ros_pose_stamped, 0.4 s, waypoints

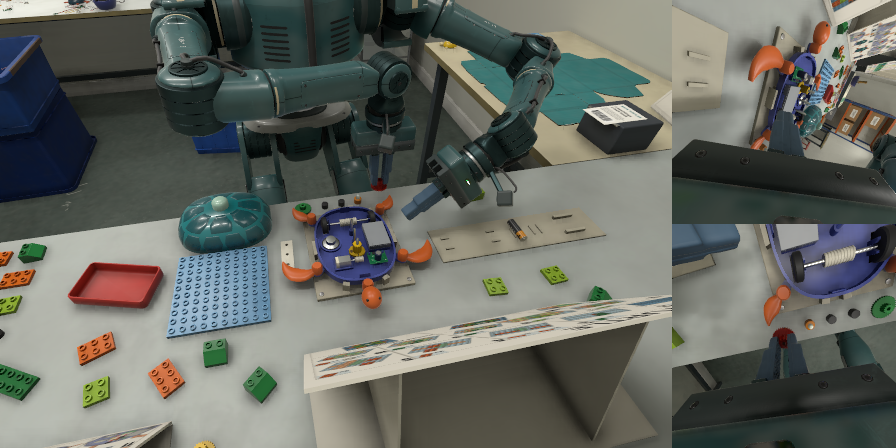R 330 87 860, 0 0 -100, -10 -99 0, 12. L 449 100 868, 3 -81 -58, 2 -58 81, 0. Base. Camera 874 -155 1316, -68 19 -71, 28 96 -2
right_pose: {position: {x: 0.3300, y: 0.0867, z: 0.8603}, orientation: {x: -0.999, y: 0.050, z: -0.001, w: 0.002}}
right_gripper: {position: 0.0115}
left_pose: {position: {x: 0.4490, y: 0.0995, z: 0.8684}, orientation: {x: 0.889, y: 0.016, z: 0.010, w: 0.457}}
left_gripper: {position: 0.0000}
base: {forward: 0.0000, left: 0.0000, turn_left: 0.000}

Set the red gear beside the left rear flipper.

right_pose: {position: {x: 0.3271, y: 0.0901, z: 0.8237}, orientation: {x: -0.999, y: 0.048, z: 0.001, w: 0.003}}
right_gripper: {position: 0.0265}
left_pose: {position: {x: 0.4493, y: 0.0996, z: 0.8683}, orientation: {x: 0.889, y: 0.016, z: 0.010, w: 0.457}}
base: {forward: -0.0005, left: -0.0002, turn_left: 0.000}
